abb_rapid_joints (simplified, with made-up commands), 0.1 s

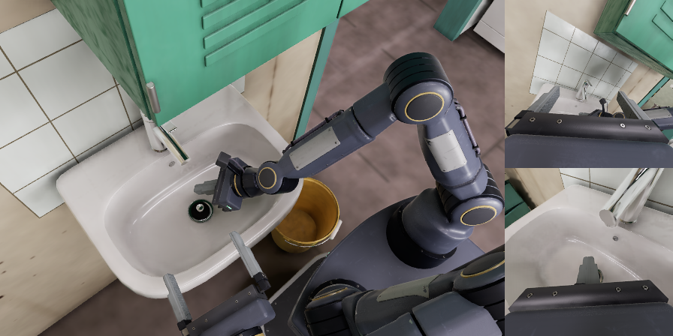R joints -46 52 0 101 57 -20 119, 482 199 957, 61 46 -64, 61 -79 1, 0. L joints 66 -36 -12 133 75 86 85, 277 336 1235, 97 -25 -7, -21 -91 37, 110. Torso joints 520. Camera 128 414 1862, 31 -34 -89, -67 -74 5
T_ROB_R: MoveAbsJ [-45.5,52.4,0.1,101.5,57.3,-20.3,119.1], v10, fine, tool0;
T_ROB_R: g_MoveTo 0.0;
T_ROB_L: MoveAbsJ [66.0,-36.4,-11.8,132.7,74.7,86.0,85.4], v10, fine, tool0;
T_ROB_L: g_MoveTo 110.0;
Set_torso [519.7];

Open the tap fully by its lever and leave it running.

T_ROB_R: MoveAbsJ [-56.3,49.6,-7.2,98.3,83.3,-23.9,106.2], v500, fine, tool0;
